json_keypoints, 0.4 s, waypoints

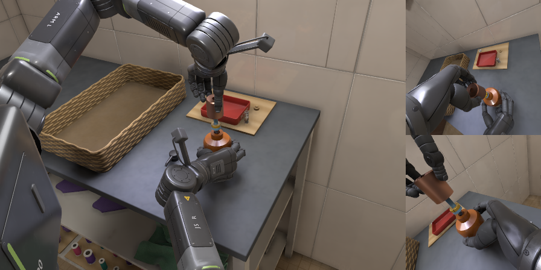R 420 319 893, 14 90 -41, 99 -16 0, 64, tips 16 8 124, 25 87 125, 6 88 125, -10 43 56, -22 42 51. L 423 322 1034, 0 0 -100, -10 -100 0, 33, tips 15 -22 124, 21 -70 125, 4 -71 125, -12 -66 122, -28 -68 109. Base. Camera 261 -326 1472, 15 77 -63, 97 -24 -7
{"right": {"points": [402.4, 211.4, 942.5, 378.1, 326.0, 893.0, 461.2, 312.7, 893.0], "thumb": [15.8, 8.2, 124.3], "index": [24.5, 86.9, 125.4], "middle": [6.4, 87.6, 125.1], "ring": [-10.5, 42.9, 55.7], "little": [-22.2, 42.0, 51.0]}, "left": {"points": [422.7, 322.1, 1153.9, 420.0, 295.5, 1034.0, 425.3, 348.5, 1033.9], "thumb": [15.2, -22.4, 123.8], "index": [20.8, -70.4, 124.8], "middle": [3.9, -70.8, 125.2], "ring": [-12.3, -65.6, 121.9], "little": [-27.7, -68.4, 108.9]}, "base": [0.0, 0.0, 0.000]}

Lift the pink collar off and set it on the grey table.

{"right": {"points": [402.5, 211.0, 940.1, 386.4, 323.8, 888.8, 455.3, 312.1, 888.9], "thumb": [17.4, 56.7, 111.3], "index": [22.0, 61.9, 122.3], "middle": [5.5, 62.6, 120.0], "ring": [-9.7, 42.2, 55.9], "little": [-21.5, 41.1, 50.7]}, "left": {"points": [415.0, 358.3, 1162.9, 404.8, 341.7, 1043.0, 424.6, 374.3, 1042.9], "thumb": [15.6, -36.8, 120.7], "index": [20.3, -62.5, 123.0], "middle": [4.2, -65.2, 123.5], "ring": [-12.4, -65.5, 122.0], "little": [-27.6, -68.2, 108.9]}, "base": [-0.4, 0.3, 0.000]}
